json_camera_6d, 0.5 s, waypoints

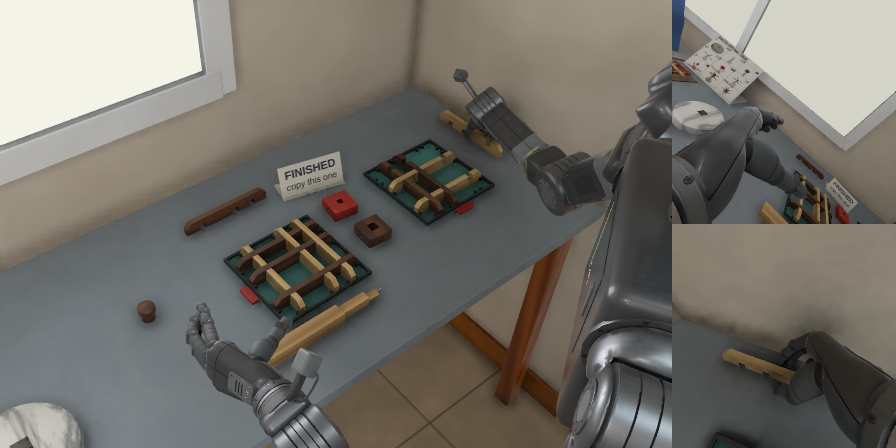R 336 -226 1735, -30 39 87, 78 -42 46, 25, tips 15 27 124, 24 67 126, 6 67 126, -10 40 66, -21 39 60. L -128 130 986, 1 -52 86, 99 14 7, 96, tips 15 12 123, 21 -106 124, 4 -106 125, -13 -107 122, -28 -104 102. Base. Camera 1057, 2 -72 -69
{"right": {"position": [0.336, -0.226, 1.735], "rotation": [-0.544, -0.820, 0.177, 0.782, -0.420, 0.461], "gripper": 0.025, "thumb": [0.015, 0.027, 0.124], "index": [0.024, 0.067, 0.126], "middle": [0.006, 0.067, 0.126], "ring": [-0.010, 0.040, 0.066], "little": [-0.021, 0.039, 0.060]}, "left": {"position": [-0.128, 0.130, 0.986], "rotation": [0.154, -0.846, -0.511, 0.988, 0.138, 0.069], "gripper": 0.096, "thumb": [0.015, 0.012, 0.123], "index": [0.021, -0.106, 0.124], "middle": [0.004, -0.106, 0.125], "ring": [-0.013, -0.107, 0.122], "little": [-0.028, -0.104, 0.102]}, "base": [0.000, 0.000, 0.000]}

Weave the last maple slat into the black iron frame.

{"right": {"position": [0.336, -0.226, 1.734], "rotation": [-0.544, -0.820, 0.177, 0.782, -0.419, 0.461], "gripper": 0.000, "thumb": [0.016, 0.040, 0.123], "index": [0.022, 0.056, 0.123], "middle": [0.004, 0.057, 0.122], "ring": [-0.010, 0.040, 0.066], "little": [-0.021, 0.039, 0.060]}, "left": {"position": [-0.128, 0.130, 0.986], "rotation": [0.153, -0.845, -0.512, 0.988, 0.137, 0.069], "gripper": 0.096, "thumb": [0.015, 0.012, 0.123], "index": [0.021, -0.106, 0.124], "middle": [0.004, -0.106, 0.125], "ring": [-0.013, -0.107, 0.122], "little": [-0.028, -0.104, 0.102]}, "base": [0.000, 0.000, 0.000]}
